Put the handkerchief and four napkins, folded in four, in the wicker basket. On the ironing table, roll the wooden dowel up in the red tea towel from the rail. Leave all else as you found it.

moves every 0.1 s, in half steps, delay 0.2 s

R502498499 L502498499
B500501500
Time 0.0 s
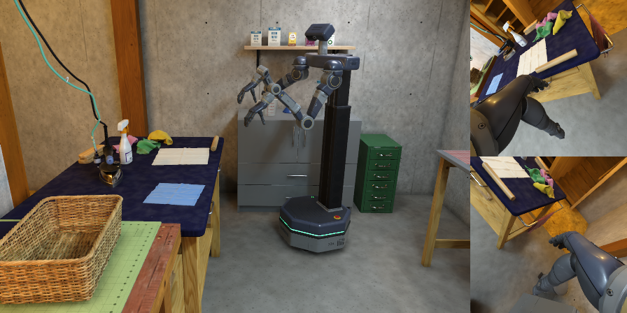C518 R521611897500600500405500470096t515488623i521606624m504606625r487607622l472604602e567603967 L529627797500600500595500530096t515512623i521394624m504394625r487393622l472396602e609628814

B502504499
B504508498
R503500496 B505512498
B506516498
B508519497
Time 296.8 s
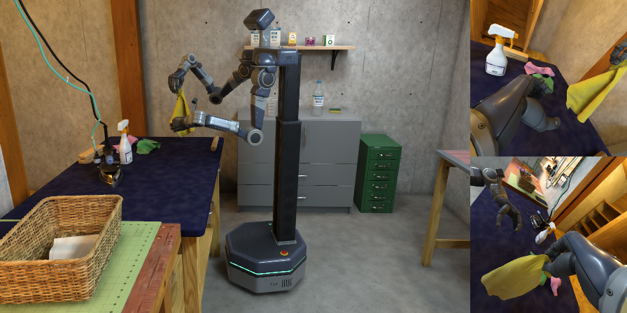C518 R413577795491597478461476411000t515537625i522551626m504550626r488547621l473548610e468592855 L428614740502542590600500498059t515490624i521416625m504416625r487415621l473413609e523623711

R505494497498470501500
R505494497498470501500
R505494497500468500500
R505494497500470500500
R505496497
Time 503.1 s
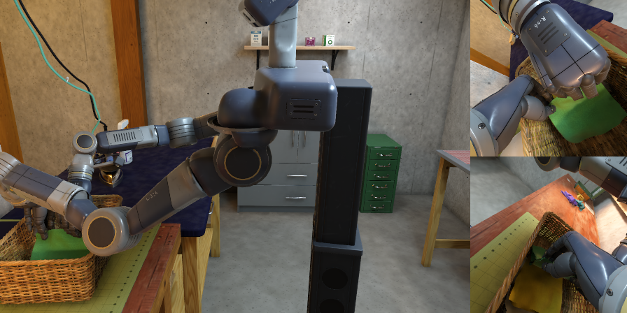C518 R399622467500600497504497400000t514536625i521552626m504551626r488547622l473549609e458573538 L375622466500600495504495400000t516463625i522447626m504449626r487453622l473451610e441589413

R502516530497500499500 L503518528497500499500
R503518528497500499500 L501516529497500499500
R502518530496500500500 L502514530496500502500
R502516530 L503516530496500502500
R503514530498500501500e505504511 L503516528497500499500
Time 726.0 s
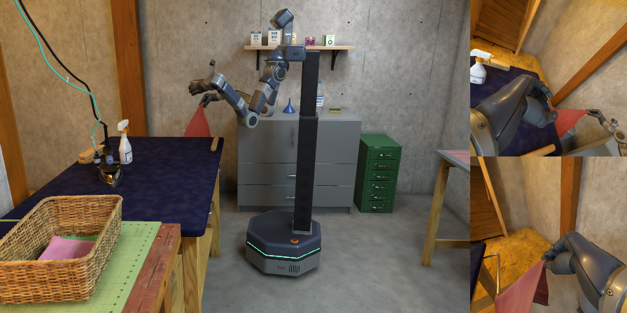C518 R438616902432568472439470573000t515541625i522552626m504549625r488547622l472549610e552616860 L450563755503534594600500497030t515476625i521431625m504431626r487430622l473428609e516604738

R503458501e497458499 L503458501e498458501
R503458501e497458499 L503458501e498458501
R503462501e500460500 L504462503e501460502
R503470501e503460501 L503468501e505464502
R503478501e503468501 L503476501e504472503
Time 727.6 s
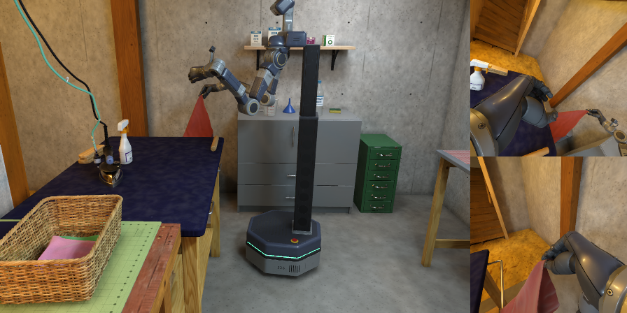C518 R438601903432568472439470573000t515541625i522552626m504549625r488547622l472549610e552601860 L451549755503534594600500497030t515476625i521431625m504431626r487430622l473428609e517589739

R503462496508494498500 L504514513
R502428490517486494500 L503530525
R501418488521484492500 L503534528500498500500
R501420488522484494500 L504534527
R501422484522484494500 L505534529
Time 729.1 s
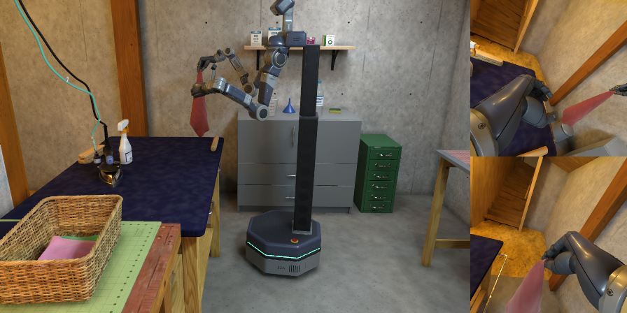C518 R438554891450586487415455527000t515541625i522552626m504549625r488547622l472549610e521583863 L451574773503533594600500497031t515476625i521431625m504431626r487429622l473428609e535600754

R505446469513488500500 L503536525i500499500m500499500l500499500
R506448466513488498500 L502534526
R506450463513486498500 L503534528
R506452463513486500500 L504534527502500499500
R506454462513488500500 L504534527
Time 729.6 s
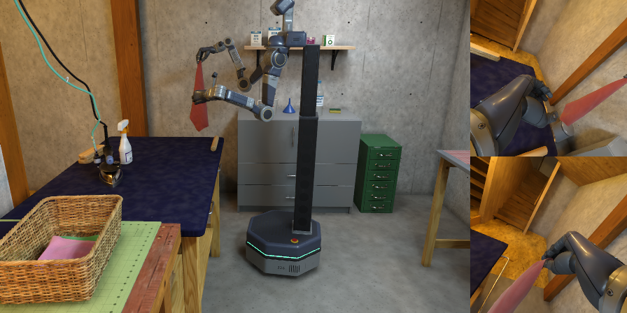C518 R438539881452588492412453511000t515541625i522552626m504549625r488547622l472549610e513574863 L451584780503532595600500497032t515476625i521430626m504430626r487429622l473427609e542602759

R507454459513488500500 L503534525
R507460461512488501500 L505532524
R506476477 L503518516
R504492494502498499500
R503498501
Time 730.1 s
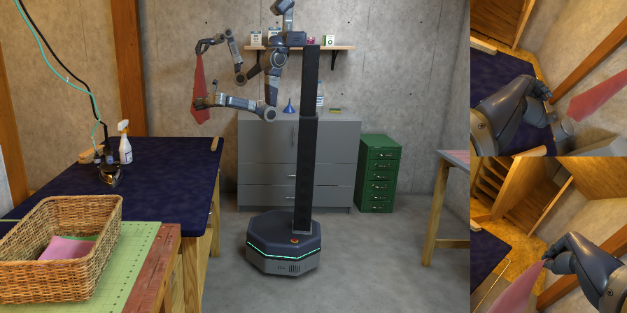C518 R439527871453588497412453496000t514541625i522551626m504549625r488547622l472549610e508566862 L452594787503532595600500497032t515476625i521430626m504430626r487429622l473427609e547603761

hold
hold
hold
L504498498
hold
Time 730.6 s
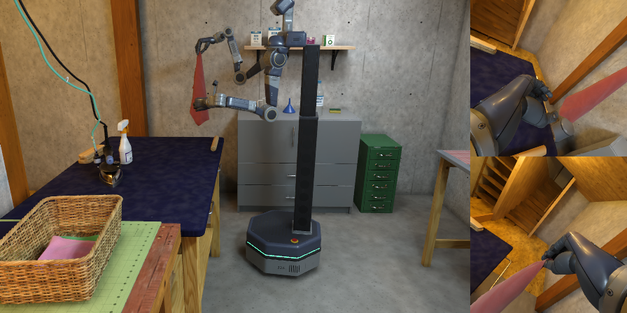C518 R439527871453588497412453495000t514541625i522551626m504549625r488547622l472549610e507566862 L452594787503532595600500497032t515476625i521430626m504430626r487429622l473427609e547603761

L502498499
hold
hold
hold
hold
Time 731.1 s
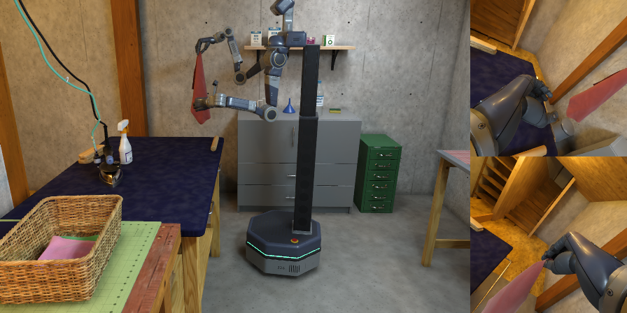C518 R439527871453588497412453495000t514541625i522551626m504549625r488547622l472549610e507566862 L452594787503532595600500497032t515476625i521430626m504430626r487429622l473427609e547603761

hold
hold
hold
hold
hold
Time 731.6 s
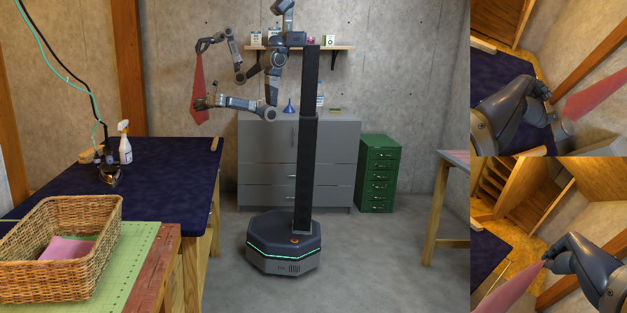C518 R439527871453588497412453495000t514541625i522551626m504549625r488547622l472549610e507566862 L452594787503532595600500497032t515476625i521430626m504430626r487429622l473427609e547603761

hold
hold
hold
hold
hold
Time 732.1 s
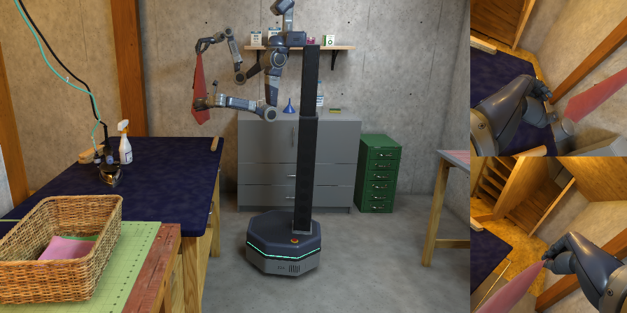C518 R439527871453588497412453495000t514541625i522551626m504549625r488547622l472549610e507566862 L452594787503532595600500497032t515476625i521430626m504430626r487429622l473427609e547603761

hold
hold
hold
B500501500
B500506501
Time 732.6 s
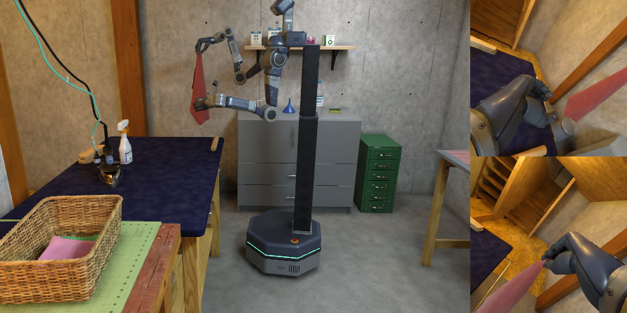C518 R439527871453588497412453495000t514541625i522551626m504549625r488547622l472549610e507566862 L452594787503532595600500497032t515476625i521430626m504430626r487429622l473427609e547603761

B500513502
B501521504
B501529505
B501536506
B501542507
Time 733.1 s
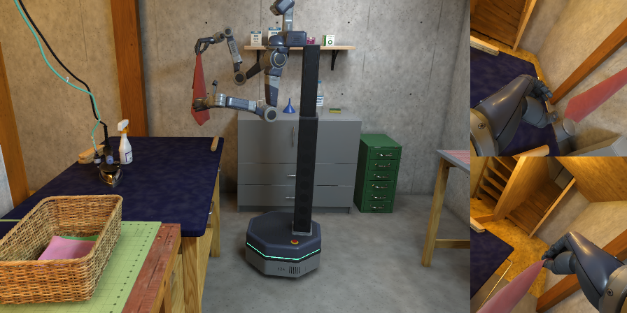C518 R438527866453588496412453495000t514541625i522551626m504549625r488547622l472549610e506566856 L451593782502532595600500498032t515476625i521430626m504430626r487429622l473427609e546603756

B501547509
B501551509
B501555510
B502558510
B502561511
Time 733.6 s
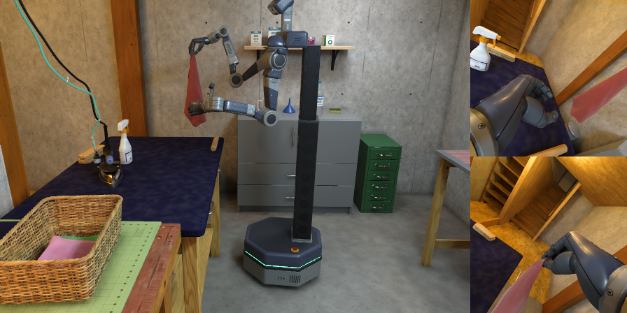C518 R431527833453588495412453492000t514541625i522551626m504549625r488547622l472549610e499566823 L447594750499532595600500501032t515476625i521430626m504430626r487429622l473427609e542603724

B501562511
B501563511
B501563511
B501561511
B501559511
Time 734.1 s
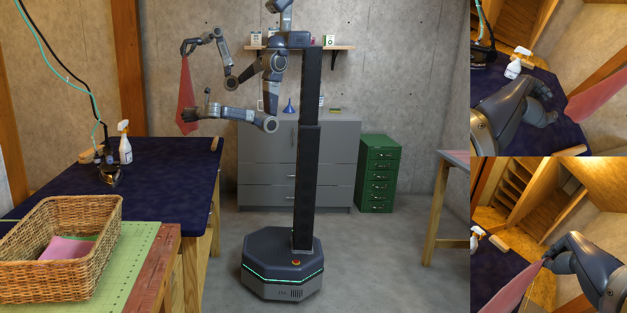C518 R424527792454588493412453488000t514541625i522551626m504549625r488547622l472549610e492566785 L443594710495532595600500506032t515476625i521430626m504430626r487429622l473427609e540603688

B502556510
B502552509
B501547508
B501542507
B501536506
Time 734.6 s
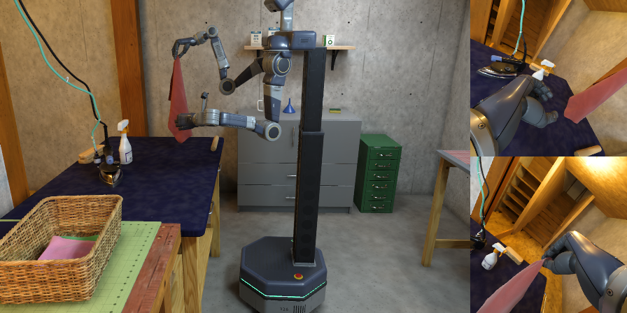C518 R419527758454588492413453485000t514541625i522551626m504549625r488547622l472549610e488566757 L442594676491531595600500509032t515476625i521430626m504430626r487429622l473427609e539603662

B501530506
B500523504
B500516503
B500508501
hold
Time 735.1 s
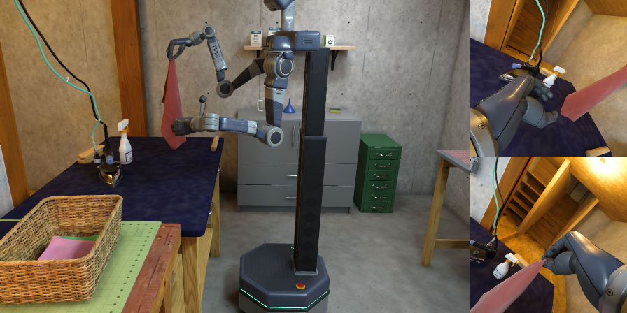C518 R417527734454588491413453483000t514541625i522551626m504550625r488547622l472549610e486566735 L441594653489531594599500511032t515476625i521430626m504430626r487429622l473427609e539603641

hold
hold
hold
hold
hold
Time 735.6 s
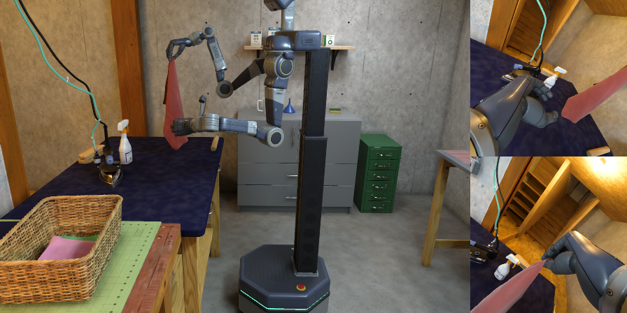C518 R417527734454588490413453483000t514541625i522551626m504550625r488547622l472549610e486566734 L441594653489532594599500512032t515476625i521430626m504430626r487429622l473427609e539603641

hold
hold
hold
hold
hold
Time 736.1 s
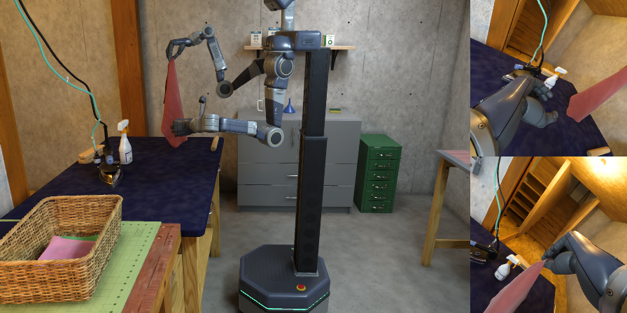C518 R417527733454588491413453483000t514541625i522551626m504550625r488547622l472549610e486566734 L441594652489532594599500512032t515476625i521430626m504430626r487429622l473427609e539603640

hold
hold
hold
hold
hold
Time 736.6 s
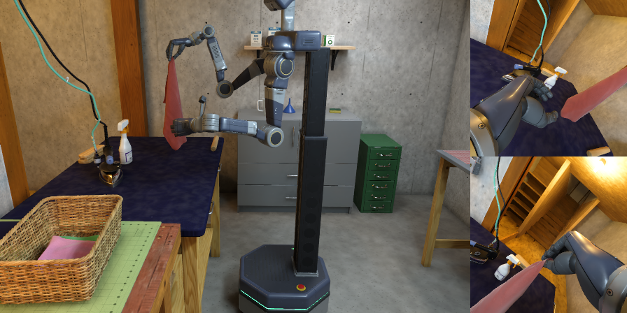C518 R417527733454588491413453483000t514541625i522551626m504550625r488547622l472549610e486566734 L441594652489532594599500512032t515476625i521430626m504430626r487429622l473427609e539603640

hold
hold
hold
hold
hold
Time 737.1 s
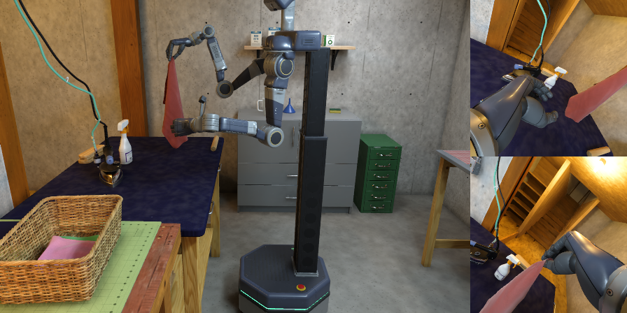C518 R417527733454588491413453483000t514541625i522551626m504550625r488547622l472549610e486566734 L441594652489532594599500512032t515476625i521430626m504430626r487429622l473427609e539603640

hold
hold
hold
hold
hold
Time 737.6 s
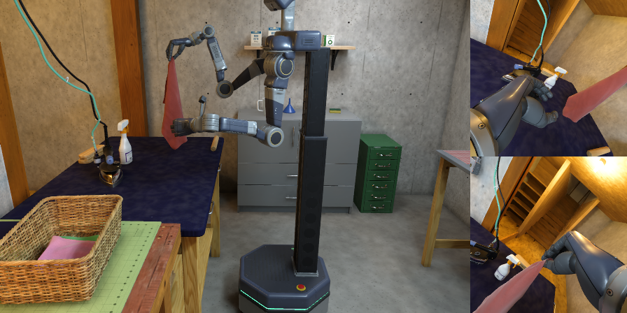C518 R417527733454588491413453483000t514541625i522551626m504550625r488547622l472549610e486566734 L441594652489532594599500512032t515476625i521430626m504430626r487429622l473427609e539603640

hold
hold
hold
hold
hold
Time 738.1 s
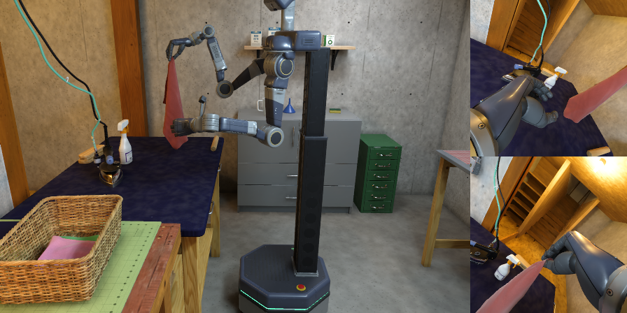C518 R417527733454588491413453483000t514541625i522551626m504550625r488547622l472549610e486566734 L441594652489532594599500512032t515476625i521430626m504430626r487429622l473427609e539603640

hold
hold
hold
hold
hold
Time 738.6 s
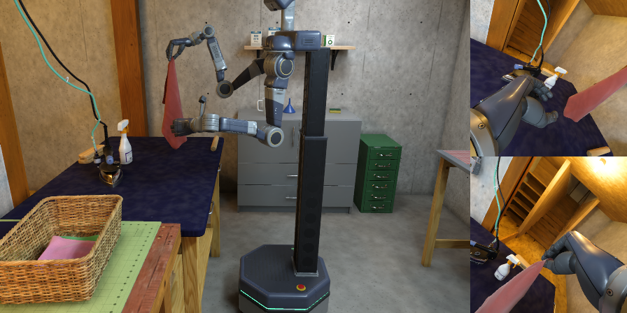C518 R417527733454588491413453483000t514541625i522551626m504550625r488547622l472549610e486566734 L441594652489532594599500512032t515476625i521430626m504430626r487429622l473427609e539603640

hold
hold
hold
hold
hold
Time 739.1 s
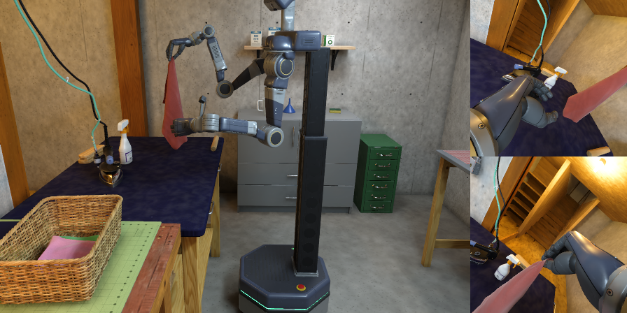C518 R417527733454588491413453483000t514541625i522551626m504550625r488547622l472549610e486566734 L441594652489532594599500512032t515476625i521430626m504430626r487429622l473427609e539603640

hold
hold
hold
hold
hold
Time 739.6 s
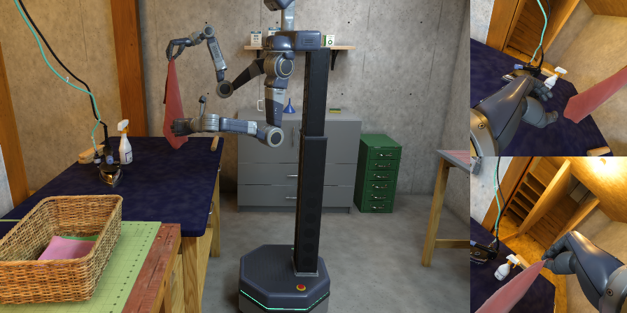C518 R417527733454588491413453483000t514541625i522551626m504550625r488547622l472549610e486566734 L441594652489532594599500512032t515476625i521430626m504430626r487429622l473427609e539603640

hold
hold
hold
hold
hold
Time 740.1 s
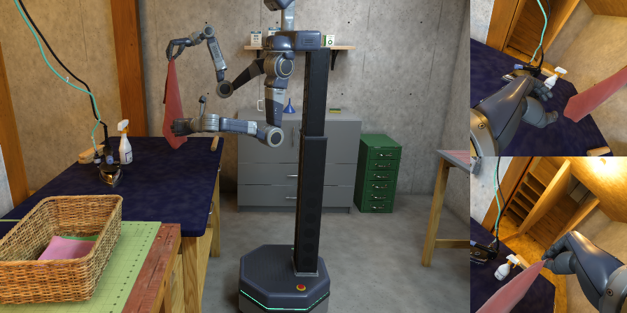C518 R417527733454588491413453483000t514541625i522551626m504550625r488547622l472549610e486566734 L441594652489532594599500512032t515476625i521430626m504430626r487429622l473427609e539603640

hold
hold
hold
hold
hold
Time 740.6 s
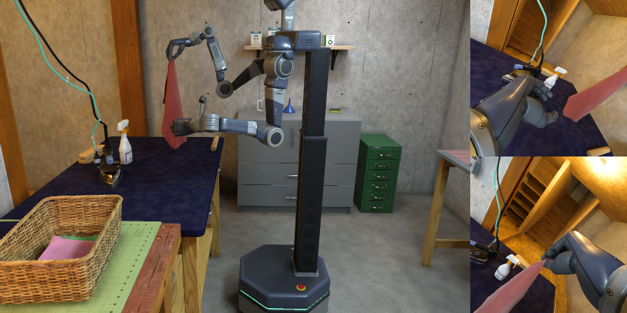C518 R417527733454588491413453483000t514541625i522551626m504550625r488547622l472549610e486566734 L441594652489532594599500512032t515476625i521430626m504430626r487429622l473427609e539603640

hold
hold
hold
hold
hold
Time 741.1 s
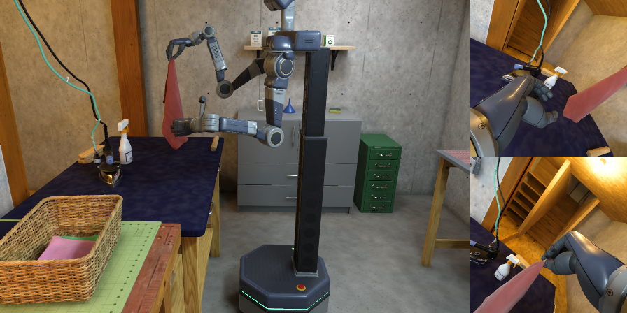C518 R417527733454588491413453483000t514541625i522551626m504550625r488547622l472549610e486566734 L441594652489532594599500512032t515476625i521430626m504430626r487429622l473427609e539603640

hold
hold
hold
hold
hold
